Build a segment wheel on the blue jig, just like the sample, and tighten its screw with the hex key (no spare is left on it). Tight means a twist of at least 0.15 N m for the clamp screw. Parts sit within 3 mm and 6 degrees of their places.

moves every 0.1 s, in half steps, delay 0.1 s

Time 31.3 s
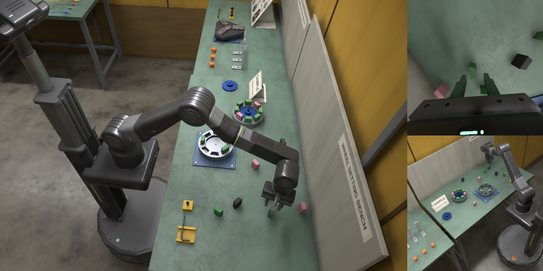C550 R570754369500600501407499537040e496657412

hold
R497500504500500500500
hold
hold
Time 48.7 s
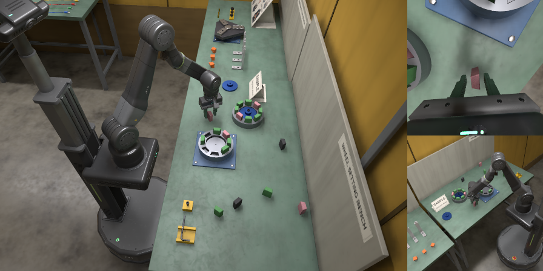C550 R511765503500600500407500464040e460632479

hold
hold
hold
hold
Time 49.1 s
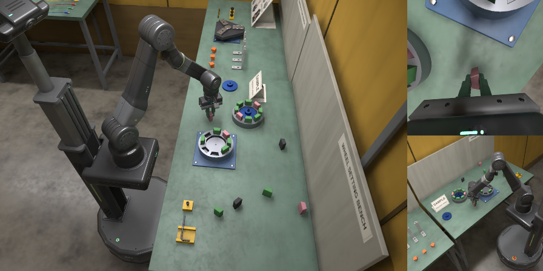C550 R511765503500600500407500464017e460632480

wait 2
R497480499
R497458495500498500500
R496428482500494500500
R496404464500488500500
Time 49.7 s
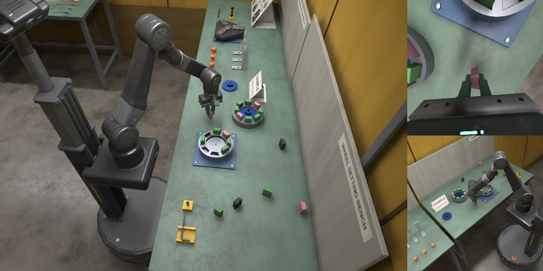C550 R511759502500600500407500463017e457630477

R493406430500484500500
R489426399500484500500
R486454380500486500500
R486474371498486501500
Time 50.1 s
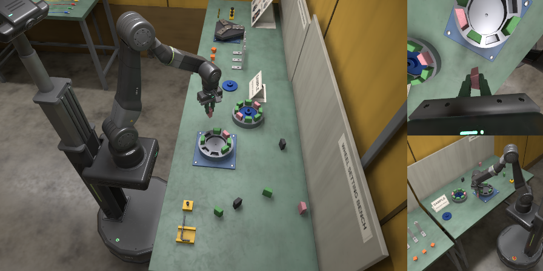C550 R509741485500600501412501453017e446621463

R486484367498486501500
R486488367497486499500
R485494372497486499500
R486502384498486501500
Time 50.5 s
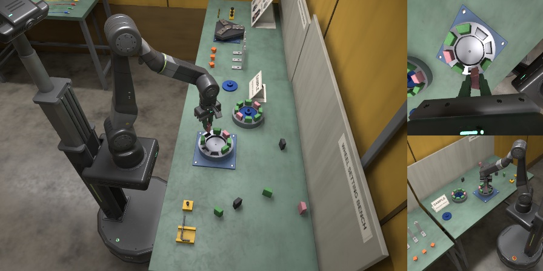C550 R506738457500600501417501444017e438617450

R491514418498490501500
R495520453497494499500
R498516481
hold
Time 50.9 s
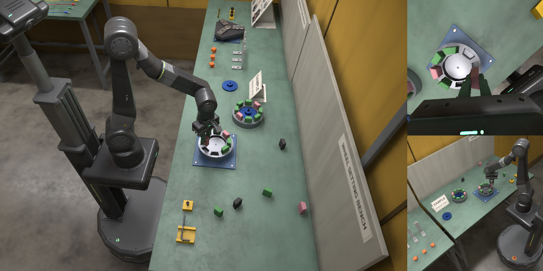C550 R504741442500600500421500438017e438617445

hold
hold
R500518500
R500538500501498502500
R500546500
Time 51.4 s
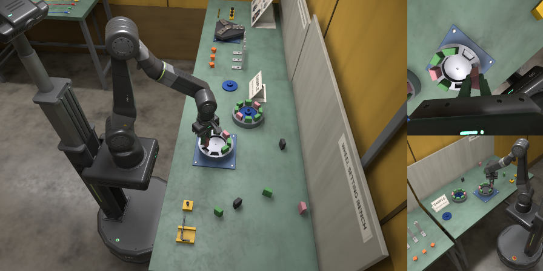C550 R504742442500600500421500438017e440617445

R497542499
R497534499
R500526500
R498522501
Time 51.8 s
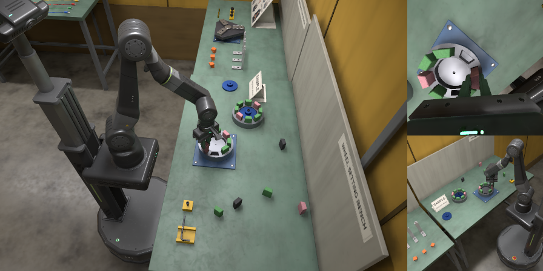C550 R504752442499600500422500438017e448620447

R497522499
R497512499
hold
hold
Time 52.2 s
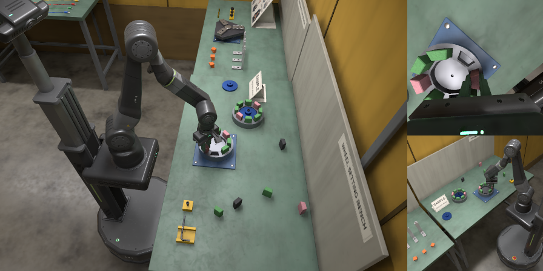C550 R504756442499600500422500438017e452621448

hold
R499500498500500500523
hold
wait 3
R498500501
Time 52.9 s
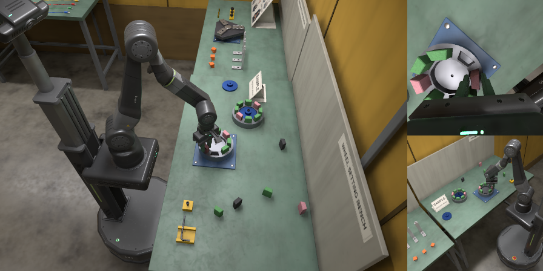C550 R504756442500600500422500438038e452621448

R498496501
R500482500
R503464496
R524448480500494500500
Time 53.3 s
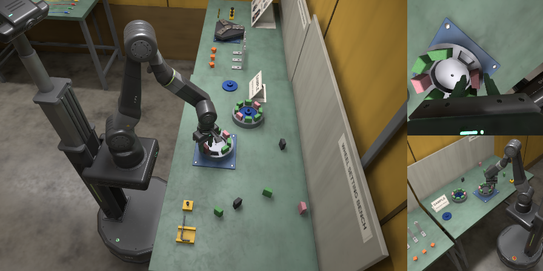C550 R505755442499600500422500438040e451621447

R548442461500488500500
R577464438500484500500
R597492424500480500500
R605510418500480500500
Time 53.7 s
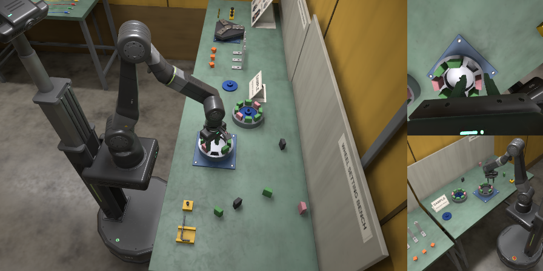C550 R514744434500600500427500432040e450620444

R605514418499482498500
R605516418499482498500
R605516418499482498500
R605516418497482499500
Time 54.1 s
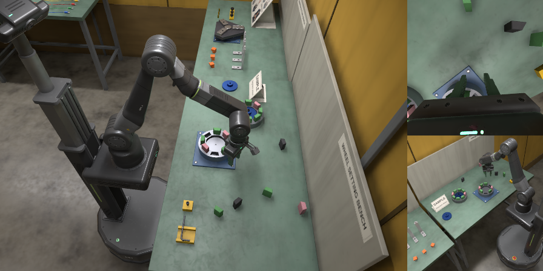C550 R537747416500600501437500422040e469629436

R603514419497482499500
R598516423500480500500
R589520430500480500500
R564522449499488498500
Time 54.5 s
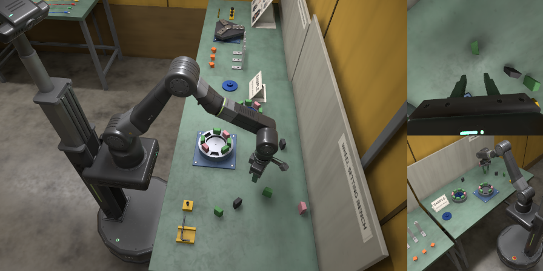C550 R560750399499600500449500414040e487643427

R537518471
R514508489499498498500
hold
hold
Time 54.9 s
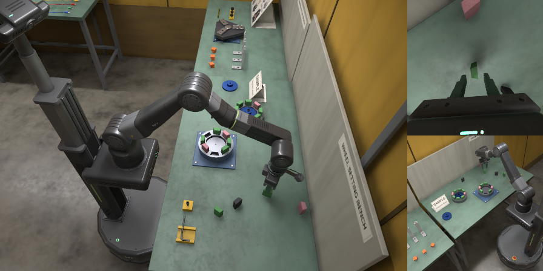C550 R570754391499600500454500411040e494652423

hold
hold
R499498503
R497498504
hold
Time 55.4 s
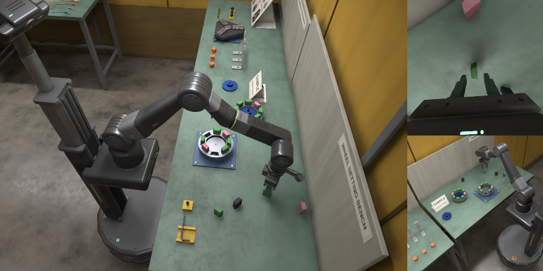C550 R570754391499600500454500411040e494652423

hold
hold
R501510502
R501522502
R501534502499500498500
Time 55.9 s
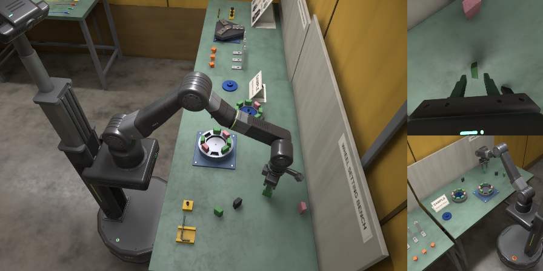C550 R570754391500600500454500411040e495652423

R501540502
R498536501
R498526501
R498512501
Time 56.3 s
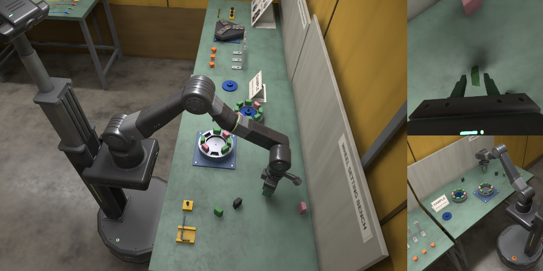C550 R570763391500600500454500411040e497655423

hold
R498498501
R498498501500500500460
hold
hold
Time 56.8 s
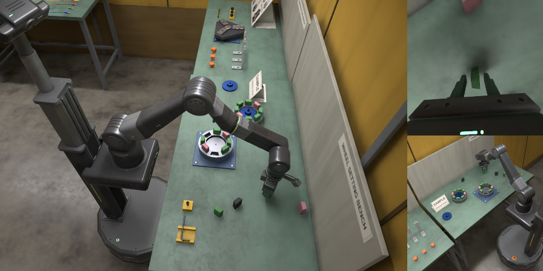C550 R570765391500600500454500411040e498656423

hold
hold
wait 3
R496484502
R492468506500498500500
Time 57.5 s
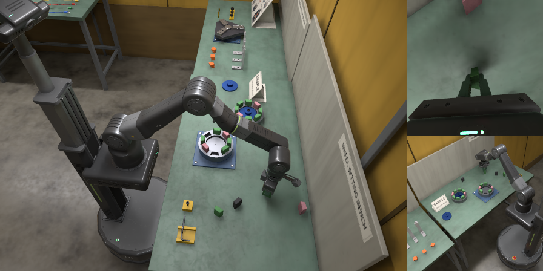C550 R570765391500600500454500411017e498656423

R474448519500492500500
R453438536500488500500
R431440556500486500500
R417452567500484500500
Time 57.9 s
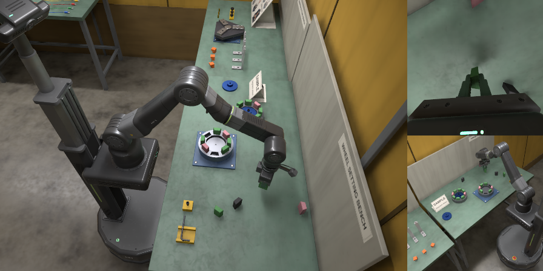C550 R563754397501600500460500408017e491648426

R411460572500484500500
R408466571501486502500
R408470571501486502500
R409470573501486502500
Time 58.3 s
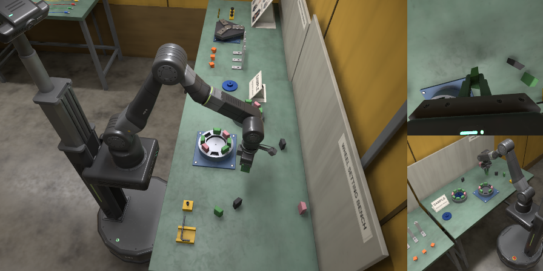C550 R544746412501600500471500404017e475633434

R407470574501486502500
R409472573501486502500
R413480569502486499500
R422490560502486499500
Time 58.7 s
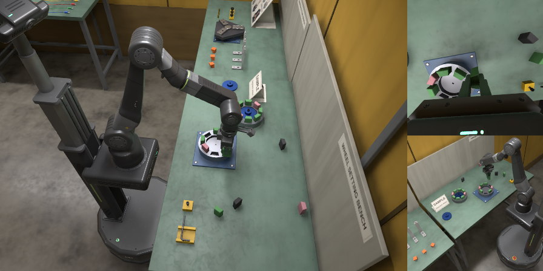C550 R527740426500600500480500402017e457623441

R447502541501490502500
R471512523501494502500
R489512510
hold
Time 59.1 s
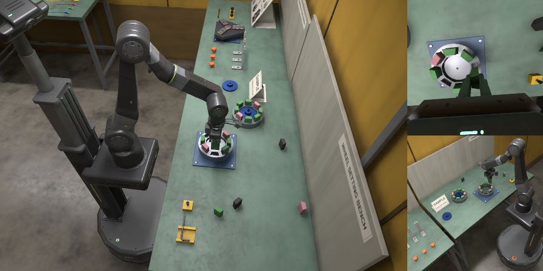C550 R515741436500600500488500401017e447619444

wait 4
R499498498
hold
hold
hold
R497518499
R497536499498498501500
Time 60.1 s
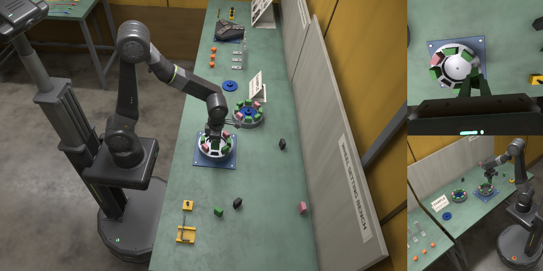C550 R515741436500600500488501401017e447619444

R500544500
R500540500
R498532501
R497526499
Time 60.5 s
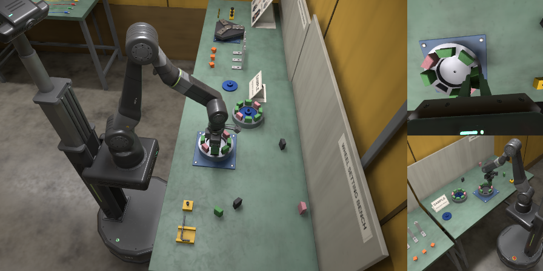C550 R515750436500600500489500401017e454622445

R497524499
R497522499
R499512498
hold
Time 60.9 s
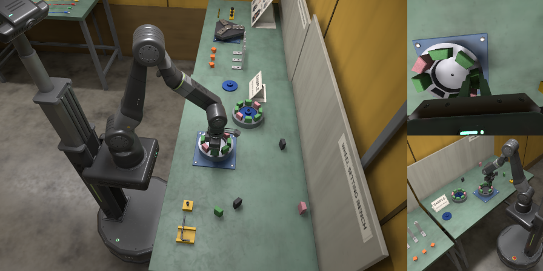C550 R515755436500600500489500401017e459624446

hold
R497500499500500500523
hold
hold
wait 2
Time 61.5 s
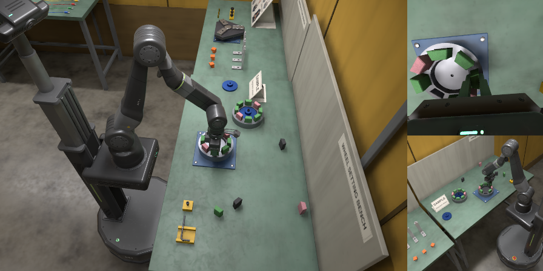C550 R515756436500600500489500401017e459624445

hold
R500490500
R500474500
R499456485500504500500
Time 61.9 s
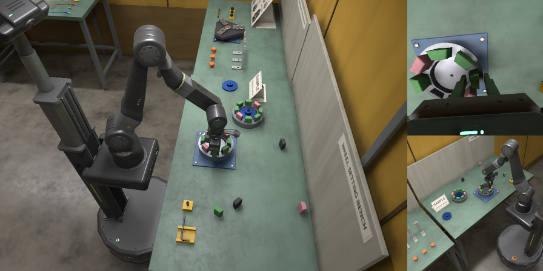C550 R515755436500600500489500401040e458624445

R501442455500512500500
R501452420500522500500
R501480388500530500500
R502504372500530500500
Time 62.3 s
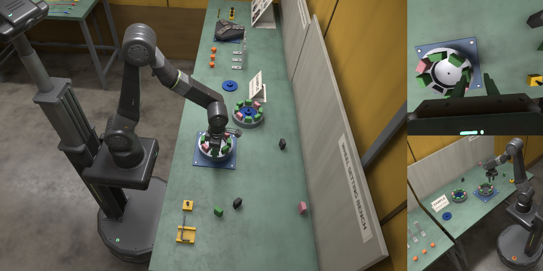C550 R515745427500600500480500402040e452621441

R503516368498528501500
R501518369498528501500
R501518369497528499500
R502520370497528499500
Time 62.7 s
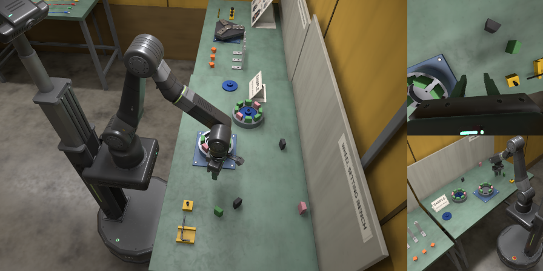C550 R515747399499600501459500409040e457624429

R503522378498530501500
R501522402500524500500
R500522436499514498500
R499516470497506499500
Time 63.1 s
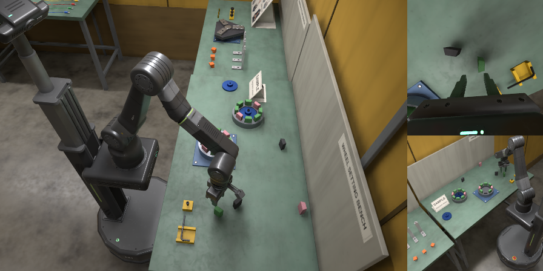C550 R516752373499600501441501419040e464629416

R498506492
R500500500
hold
hold
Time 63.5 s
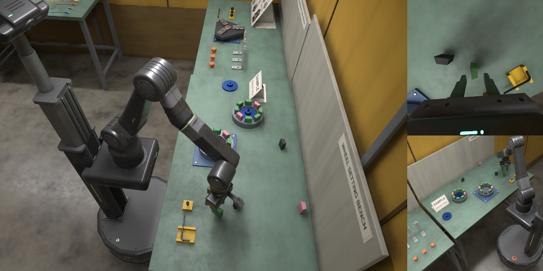C550 R516754369500600500439500421040e466631413

hold
hold
R497498504
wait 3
R499508503
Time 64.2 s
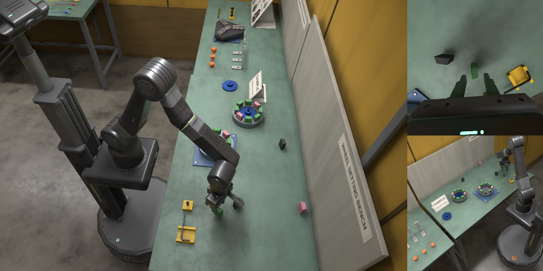C550 R516754369500600500439500421040e466631413

R501522502
R501534502
R498540501
R498534501
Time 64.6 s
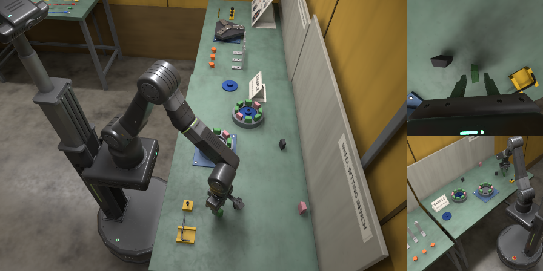C550 R516760369500600500439500421040e469633412

R498526501
R497514504
hold
R498498501
